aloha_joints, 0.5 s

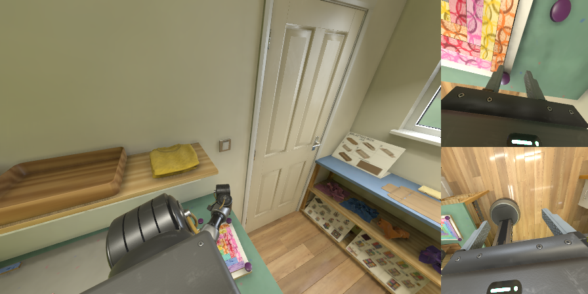R joints 120 41 -106 120 -83 21 167, 458 -279 454, 0 0 -100, 0 -100 0, 110. L joints 12 14 35 79 29 -98 107, 390 585 63, 0 1 -100, 12 99 1, 44. Torso joints 924. Base. Head 61 28. Camera 95 80 848, 43 77 -47, 87 -49 0
[0.217, 0.250, 0.616, 1.379, 0.498, -1.712, 1.868, 0.40, 2.086, 0.720, -1.852, 2.086, -1.441, 0.366, 2.907, 1.00, 0.924, 0.000, 0.000, 0.000, 1.063, 0.488]

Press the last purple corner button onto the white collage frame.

[0.155, 0.246, 0.866, 1.433, 0.255, -1.724, 1.394, 0.40, 2.087, 0.719, -1.851, 2.087, -1.441, 0.366, 2.908, 1.00, 0.924, 0.000, 0.000, 0.000, 1.061, 0.490]
